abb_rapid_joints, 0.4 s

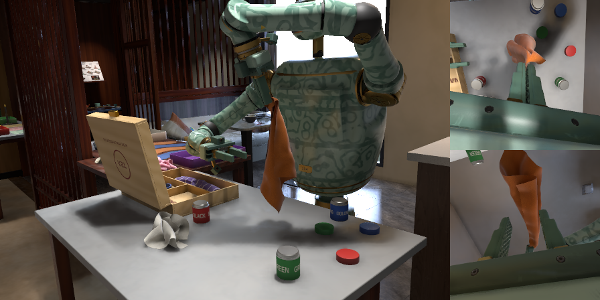R joints 49 42 -56 105 -59 47 -90, 451 -20 179, 0 100 -7, -100 0 1, 41. L joints 134 19 -112 72 -100 139 -21, 481 141 360, -32 10 -94, 28 96 0, 2. Torso joints 289. Base. Camera 1170 835 437, -61 -77 -21, -78 63 -5
T_ROB_R: MoveAbsJ [48.8,42.4,-55.9,105.3,-58.8,46.8,-89.7], vmax, fine, tool0;
T_ROB_R: g_MoveTo 41.0;
T_ROB_L: MoveAbsJ [133.8,18.6,-112.0,72.0,-99.6,139.4,-20.6], vmax, fine, tool0;
T_ROB_L: g_MoveTo 2.0;
Set_torso [289.1];
Set_base [0.0,0.0,0.0];

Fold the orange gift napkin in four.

T_ROB_L: MoveAbsJ [130.8,23.1,-106.8,73.3,-98.4,137.4,-0.5], vmax, fine, tool0;
T_ROB_L: g_MoveTo 4.2;
Set_base [-0.1,0.0,0.0];
